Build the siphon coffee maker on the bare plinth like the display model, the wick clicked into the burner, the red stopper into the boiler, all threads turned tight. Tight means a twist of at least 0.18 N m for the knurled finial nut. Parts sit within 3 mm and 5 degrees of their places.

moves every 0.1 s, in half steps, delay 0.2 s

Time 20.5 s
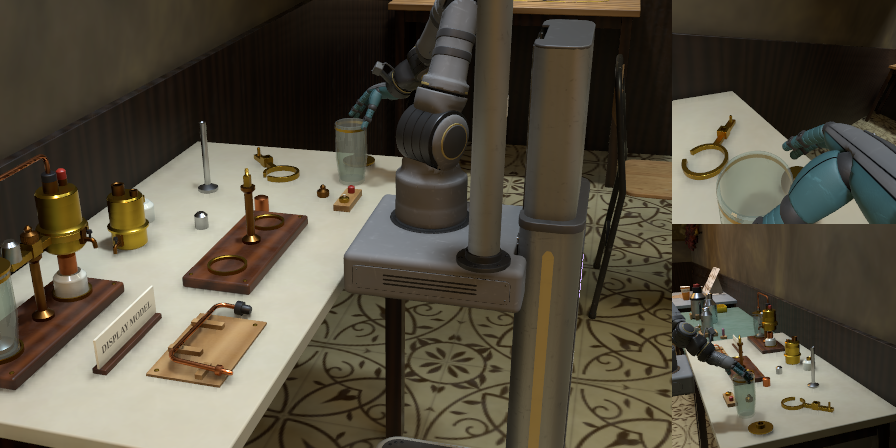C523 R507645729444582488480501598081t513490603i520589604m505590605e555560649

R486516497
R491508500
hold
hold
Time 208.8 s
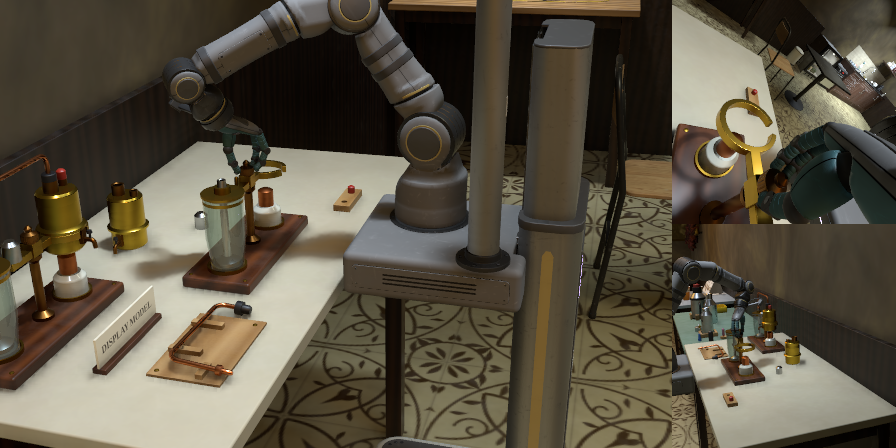C523 R454636635501600504585497552022t514522604i520557606m506558605e504564634

Rt499493500i500505500
hold
hold
Rm499501500
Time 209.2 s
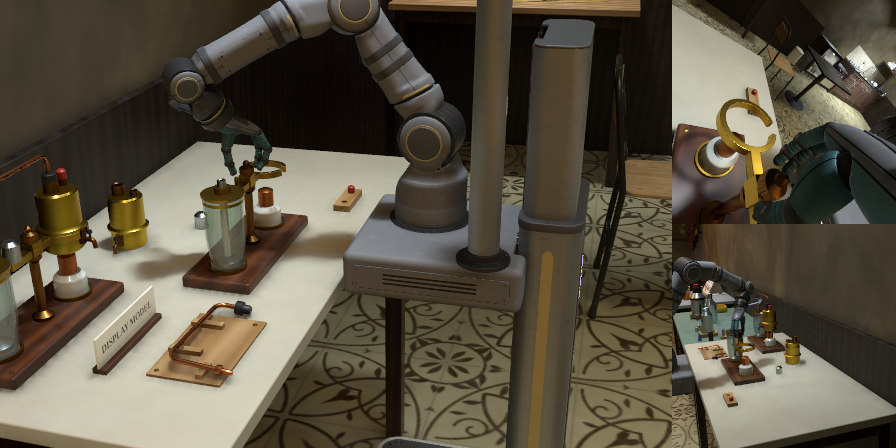C523 R454636635501600504585497552038t513513604i520564606m506564605e504564634

R500500500500492500500t500501500
R500500500500476500500
R502500501500450500500
R502498501500424500500
R502498501500404500500
R502498501500390500500
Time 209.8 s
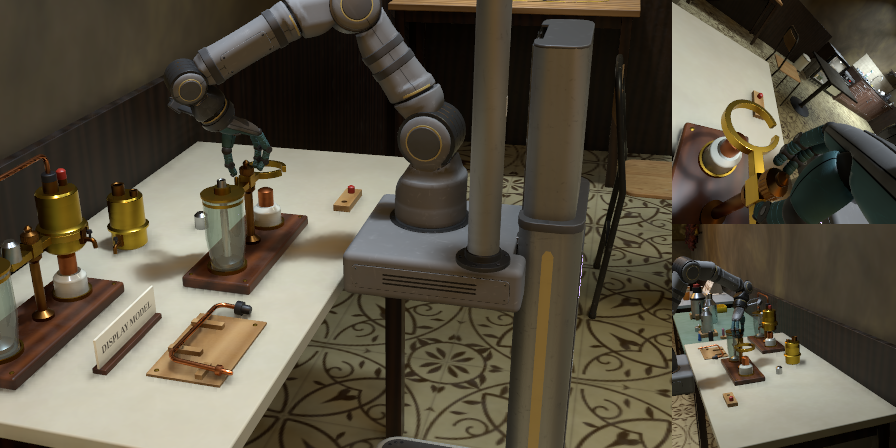C523 R454637635501600504576497564038t513514604i520564606m505565605e507562633

R502498501500382500500
R502498501500378500500
R502498501500378500500
R504500502500380500500
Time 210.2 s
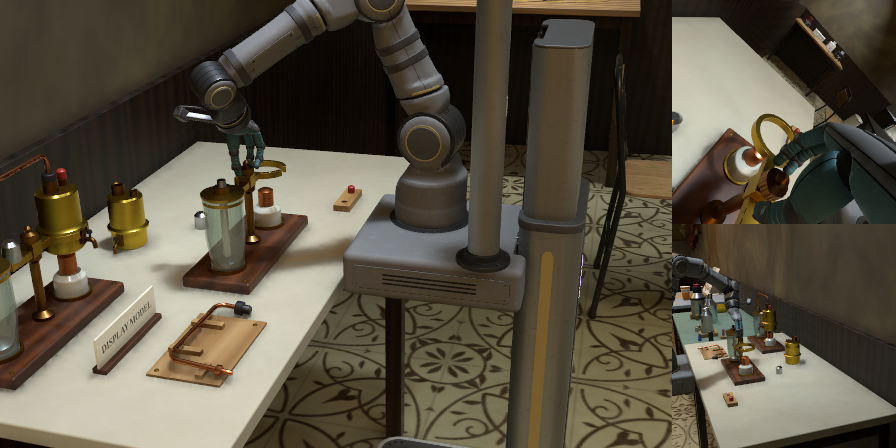C523 R454637635498600504535497594038t513514604i520564606m505565605e516558629

R503500504500386500500
R503500504500392500500
R501498503500402500500
R499498502500410500500
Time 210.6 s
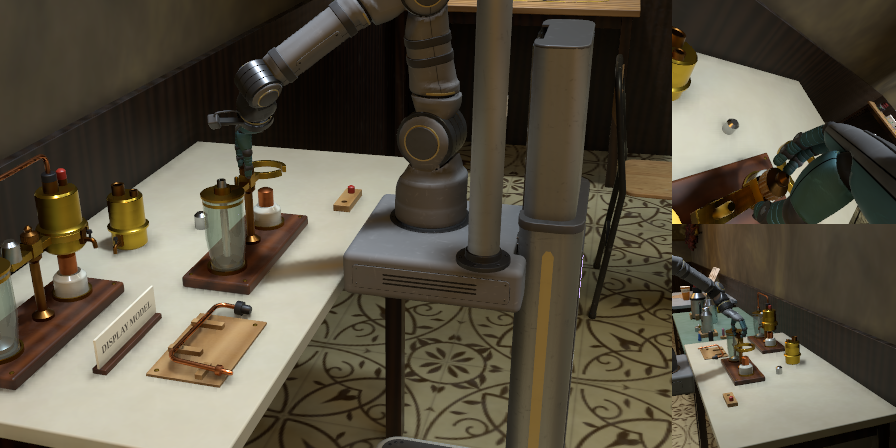C523 R455637635496600502463497593038t513514604i520564606m505565605e539554620

R499498502500420500500
R499498502500426500500
R499500502500432500500
R499500502500438500500
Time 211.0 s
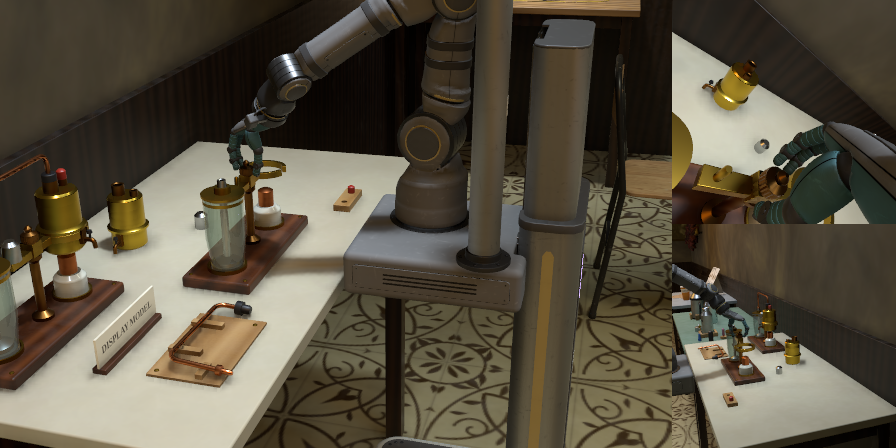C523 R455637635496600500424497564038t513514604i520564606m505565605e549555619

R498500504500442500500
R498500504500446500500
R498500504500446500500
R498500504500446500500
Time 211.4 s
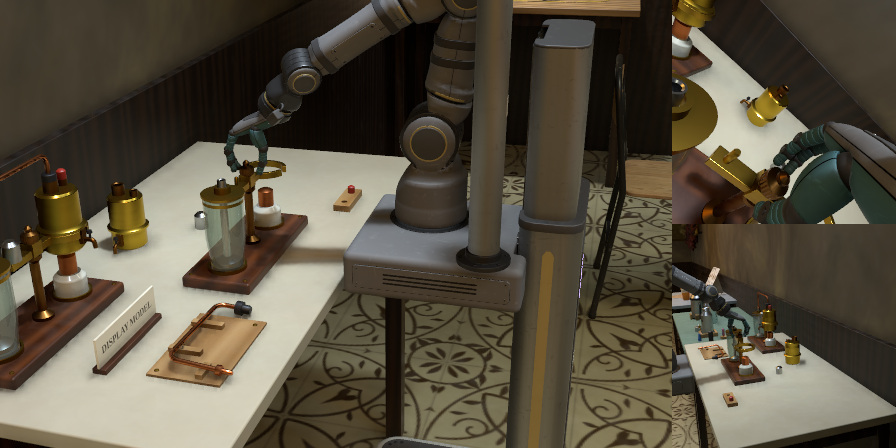C523 R455636635496600498408497539038t513514604i520564606m505565605e551555622

R499500502500446500500
R498500504500444500500
R500500504500440500500
R500500504500434500500
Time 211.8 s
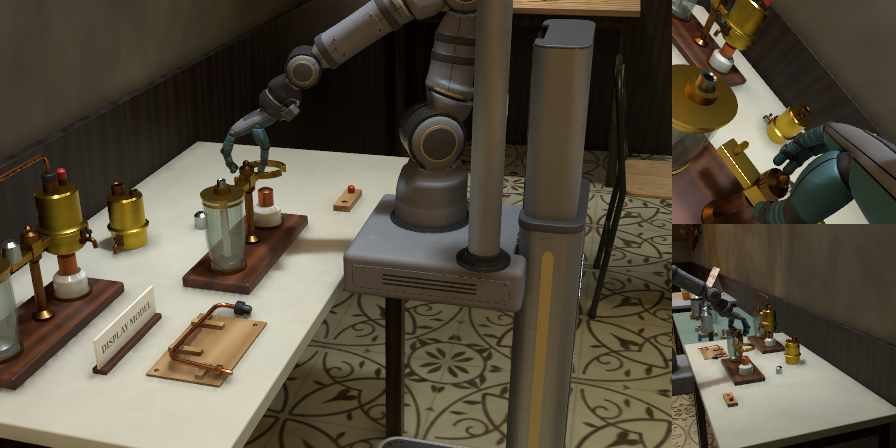C523 R455636635497600497400497507038t513514604i520564606m505565605e552556634

R500500504500424500500
R498500504500414500500
R496500503500400500500e458536607
R496502503500390500500
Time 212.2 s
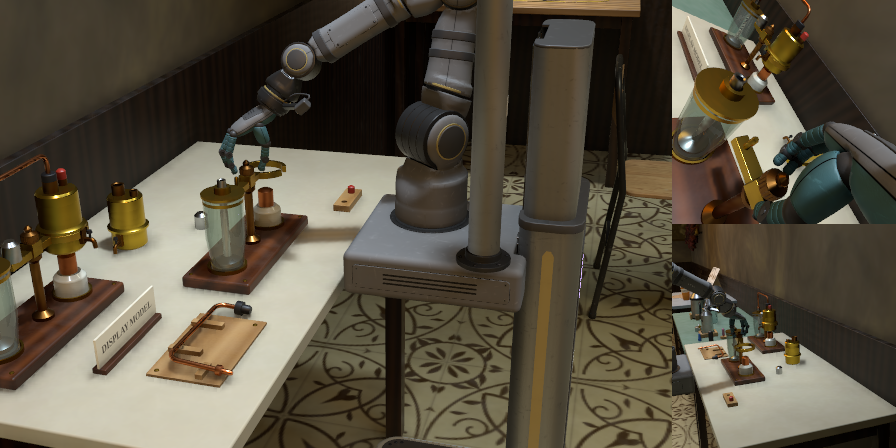C523 R455636636498600496403497476038t513514604i520564606m505565605e552558644

R498504504500382500500
R498504504501380498500
R499504502503378499500
R497502501503378499500
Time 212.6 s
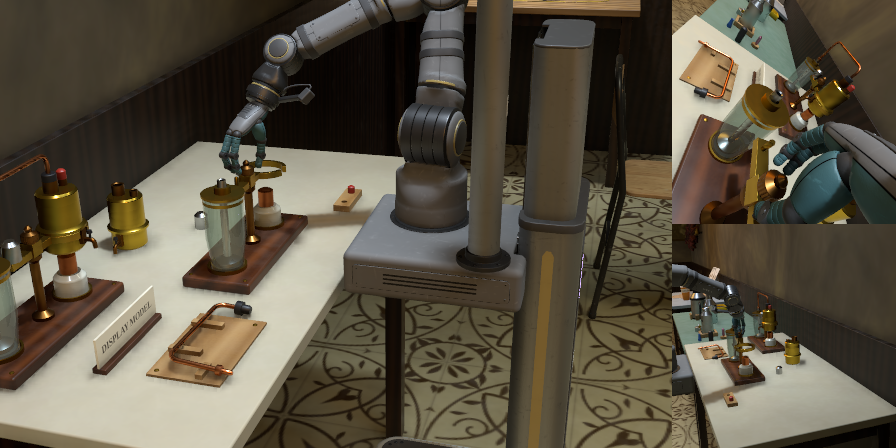C523 R454636636500600495431496427038t513514604i520564606m505565605e544564660

R497502501501378498500
R497500501501378498500
R498500499501378498500
R498500499501378498500
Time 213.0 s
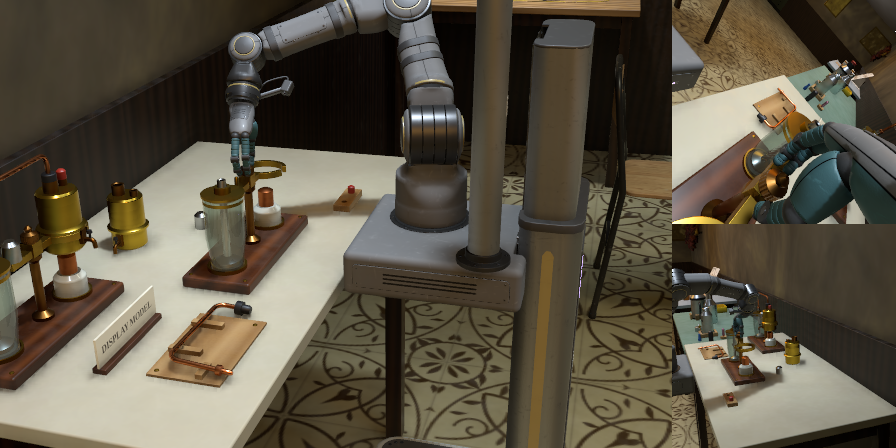C523 R454636636502600497491497400038t513514604i520564606m505565605e528574672

R499500497501380498500
R498500499501384498500
R501498498501396498500
R500498500500416500500
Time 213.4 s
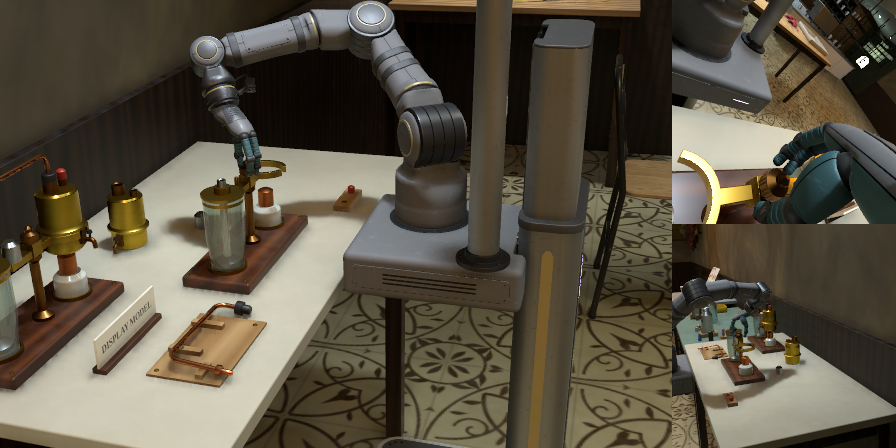C523 R454637636504600499562497422038t513514604i520564606m505565605e508585672

R500498500500440500500
hold
hold
hold
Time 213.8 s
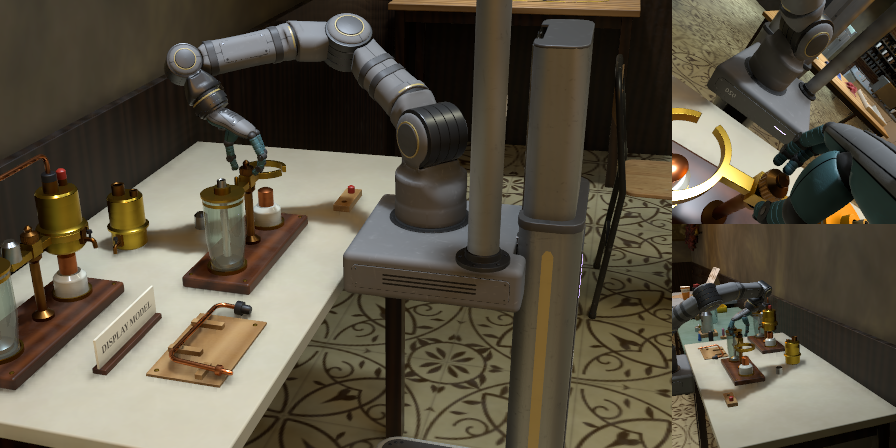C523 R454636636504600501590497457038t513514604i520564606m505565605e501588669

hold
hold
hold
R503500499
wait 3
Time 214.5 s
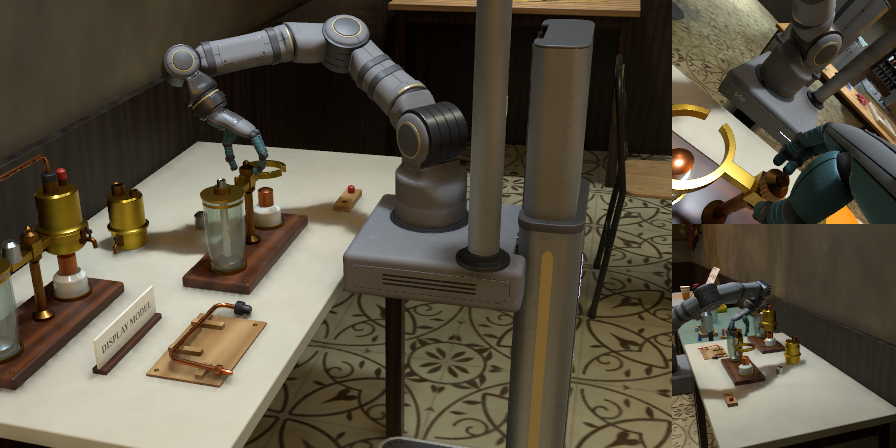C523 R454637636504600501592497460038t513514604i520564606m505565605e500588668

hold
Rt500506500i500493500m500495500
Rt500511500i500488500m500489500
Rt500512500i500488500m500488500
Rt500504500i500493500m500495500
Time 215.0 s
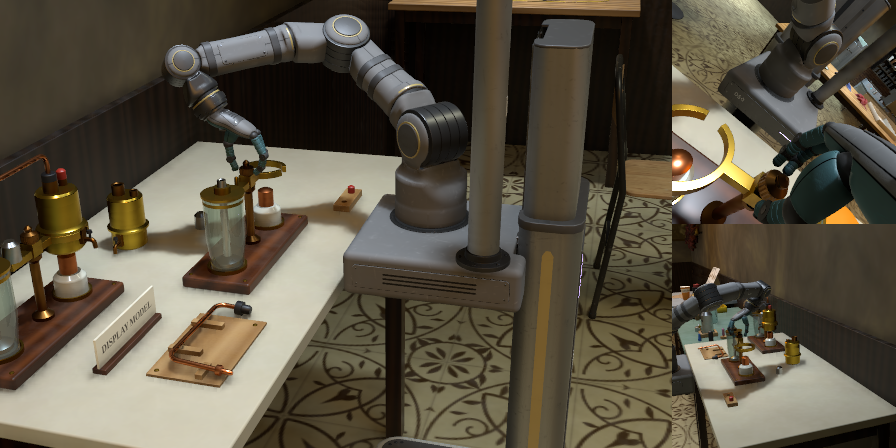C523 R454637635504600501592497460029t513519604i520559606m505561605e501588669

Rt500499500i499498500
Rt501510497i498494498m500496498
Rt502521493i498489496m500490496
hold
R500498500500508500500i499489496m500490496
R500498500500524500500e512490504
R500498500500548500500
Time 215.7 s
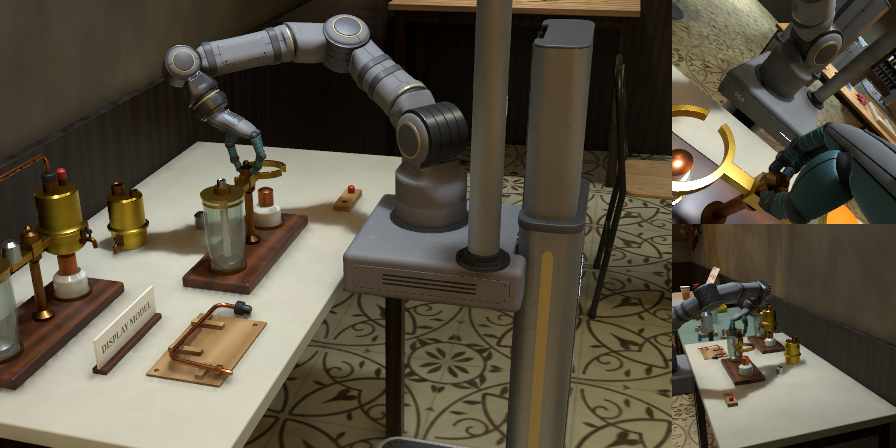C523 R454637636504600501592497460017t513524604i520553605m505555605e501588669

R499500502500576500500
R499500502500596500500
R499500502500612500500t502520493m499490496
R499498502499618502500t503523492i497488496m499488496e595458520
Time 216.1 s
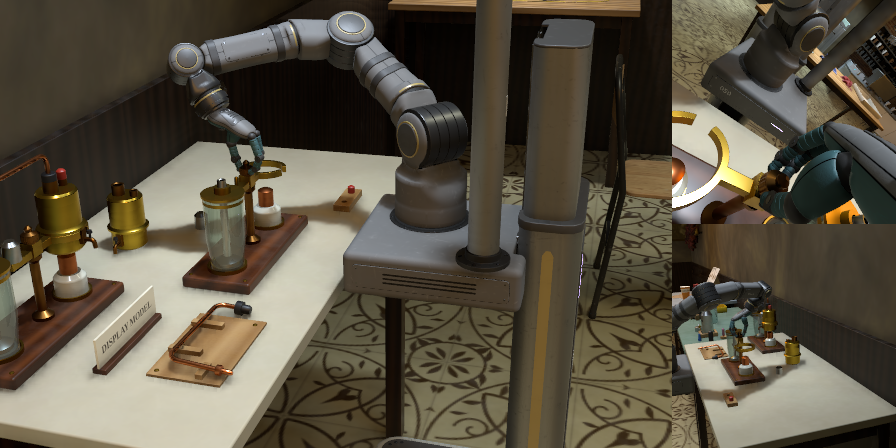C523 R454637635504600501578497437017t512524604i521552605m506555605e506585671

R499500502499622502500t504525490i497487495m499487495
R500500500499622502500t504526489i496486495
R500500500498624499500m500487494
R500500500498624499500
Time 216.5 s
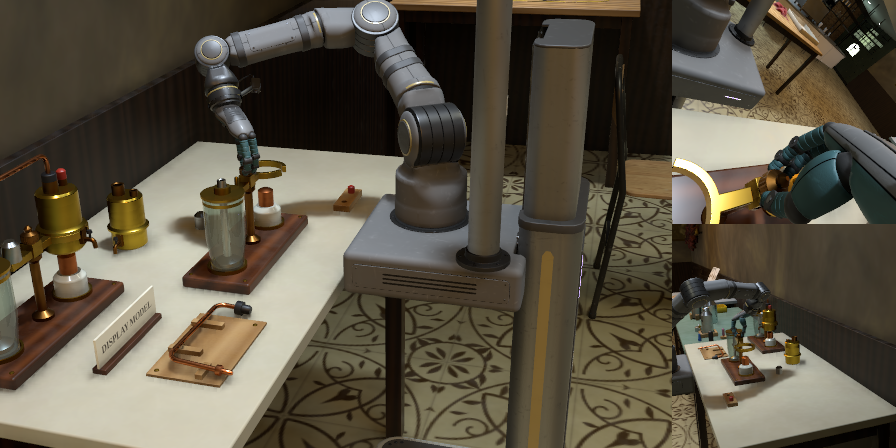C523 R454637635503600498525498403016t512525604i522552605m505554605e522578674

R500500500500622500500
R499498502500622500500
R499498502500622500500
R499500502499620502500
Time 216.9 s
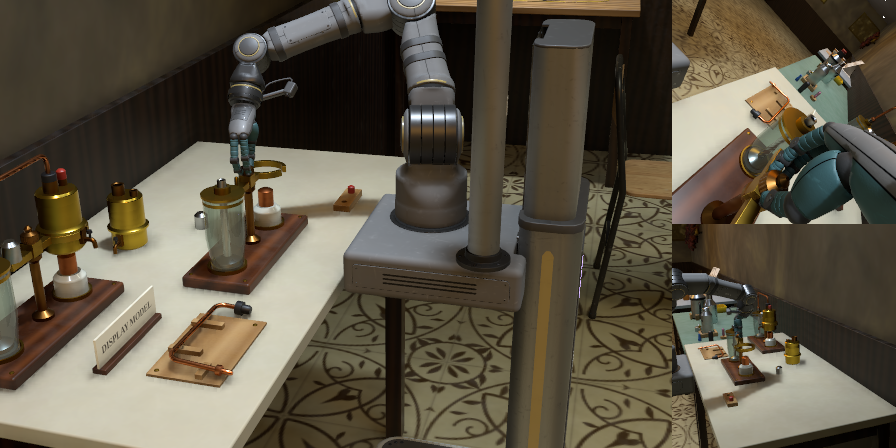C523 R454637635502600496466497406017t513524604i520553605m505555605e535571670

R499500502499616502500
R499500502500604500500
R498500504500592500500
R499500502500580500500
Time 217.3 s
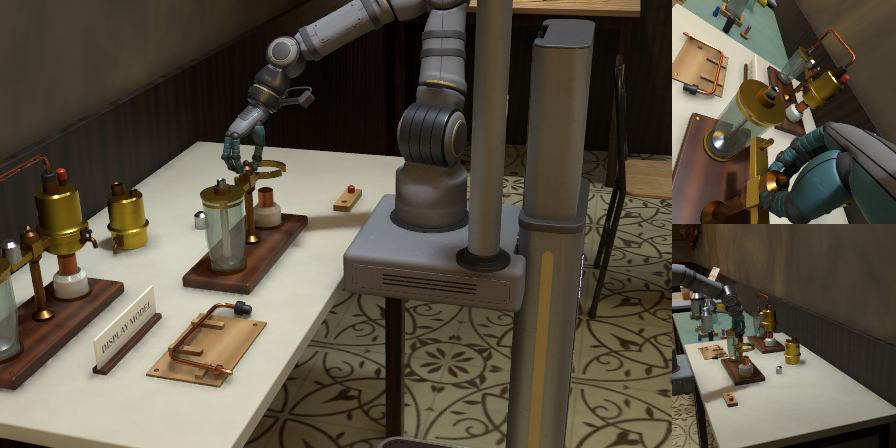C523 R454637635498600496412497453017t513524604i520552605m506555605e549559649

R499500502500570500500t502519493i499489496m499490496
R499500502500562500500
R499500502500556500500t501518494m499491496
R501500503500554500500
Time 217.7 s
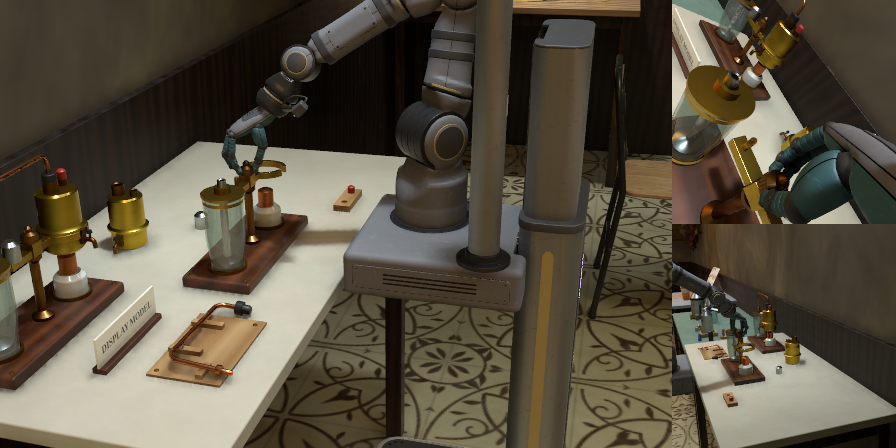C523 R454637635497600497400497492017t513524604i520553606m505555605e551556637

R499500502500552500500t502519493m500491496
R501500503500554500500
R498500504500554500500t503522492i497488496m500489496
R498500504499556502500t503523492
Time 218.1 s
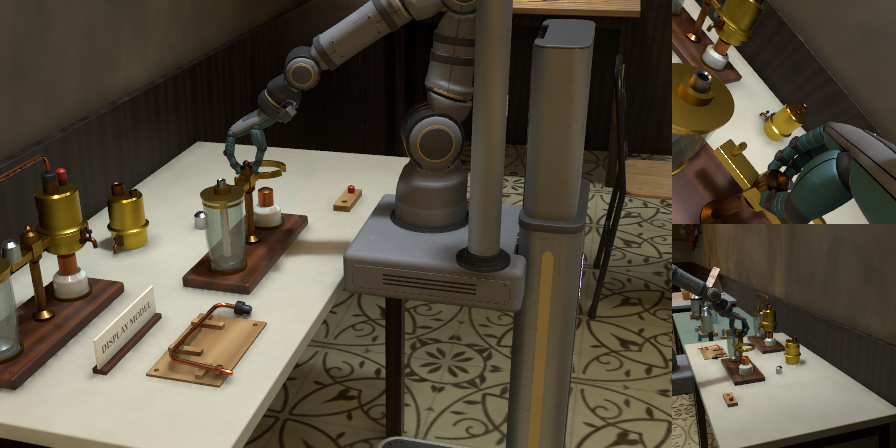C523 R454637635497600498402497522016t513524604i521552605m505554605e551555627

R498500504499560502500t503524491i496486495m500488495
R501500503499564502500t503526489m500488494
R501500503500570500500
R501498503500578500500
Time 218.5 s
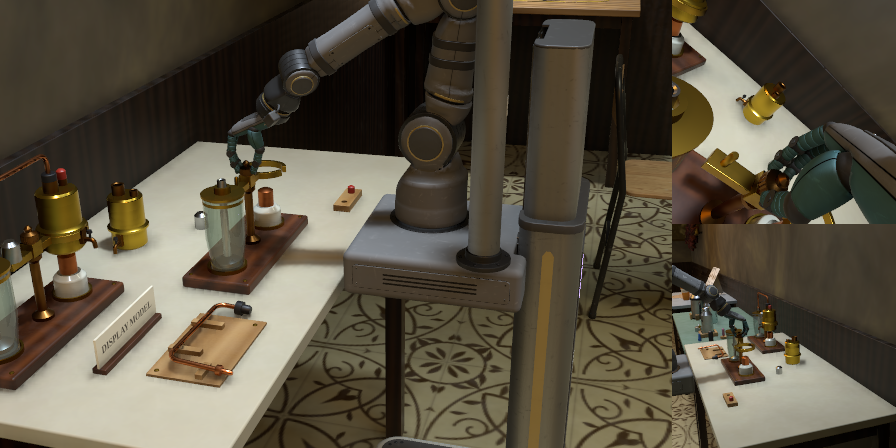C523 R454637635496600499415497553016t513524604i521552605m505554605e549555618

R501498503500586500500m500488495
R501498503499596502500
R501498503499604502500
R501500503499612502500
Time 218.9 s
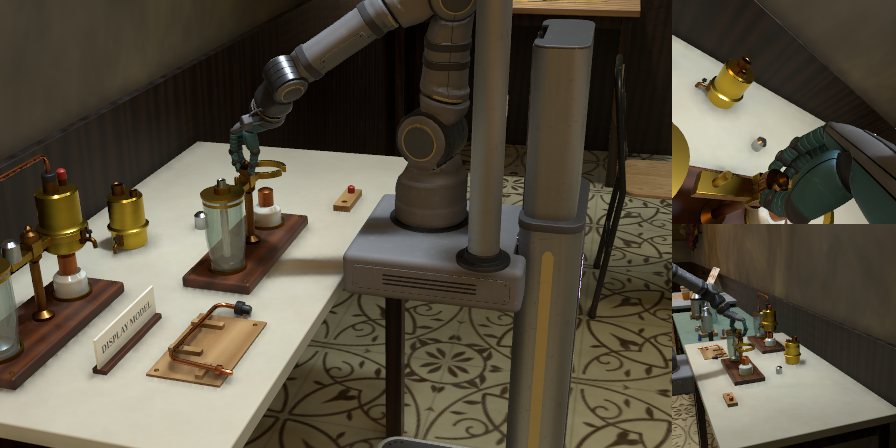C523 R454637635496600501445497583016t513525604i521553606m505554605e541554618

R499500502500618500500
R501500503500622500500
R501500503500624500500
R501500503501622498500
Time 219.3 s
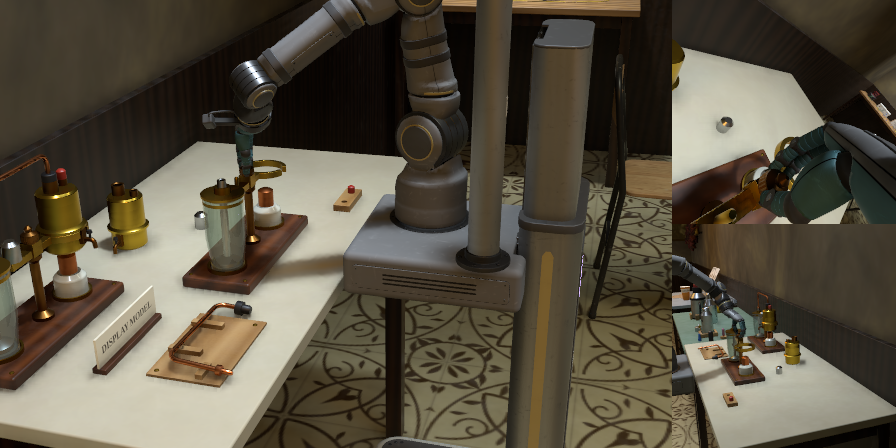C523 R454637635497600503502498600016t513525604i521553606m505554605e522556629

R501500503501616498500
R501500503501604498500
R502500501501584498500e455524505
R502498501500560500500
